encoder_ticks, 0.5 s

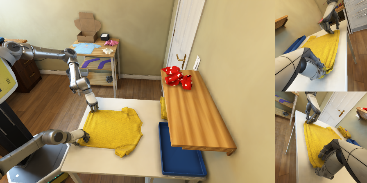R joints 48 56 -79 113 37 -37 37, 584 -139 807, 2 2 -100, 67 74 3, 32, tips 15 26 134, 25 75 135, 6 75 135, -11 75 131. L joints 45 54 -73 113 39 -40 32, 588 134 807, 3 -3 -100, -66 75 -4, 0, tips 18 -46 134, 26 -56 136, 5 -55 135, -11 -52 132. Torso joints 742. Base. Camera 946 -632 1697, -1 76 -65, 100 4 4
2599,2685,1154,3335,2464,1622,2468,32,15,26,134,25,75,135,6,75,135,-11,75,131,2561,2664,1216,3329,2490,1592,2413,0,18,-46,134,26,-56,136,5,-55,135,-11,-52,132,742,0,0,2048

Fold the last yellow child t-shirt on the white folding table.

2602,2706,1158,3359,2472,1618,2469,33,15,26,134,25,75,135,6,75,135,-11,75,131,2562,2664,1215,3329,2490,1592,2413,0,22,-84,112,19,-30,123,6,-41,129,-11,-52,132,742,0,0,2048
